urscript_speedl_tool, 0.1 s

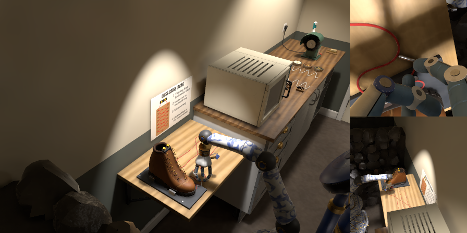R 204 1199 1236, 0 98 -21, -3 -21 -98, 23, tips 0 28 103, 14 8 147, -13 8 146. Base. Camera 2038, 3 54 84, 100 -5 0

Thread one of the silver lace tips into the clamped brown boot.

speedl(in_tool([0.000, -0.005, 0.021, 0.00, 0.01, -0.04]), a=5)
rq_move(213)
set_thumb([0.000, 0.000, 0.000])
set_index([0.000, 0.000, 0.000])
set_middle([0.000, 0.000, 0.000])
set_base([0.000, 0.000, 0.00])
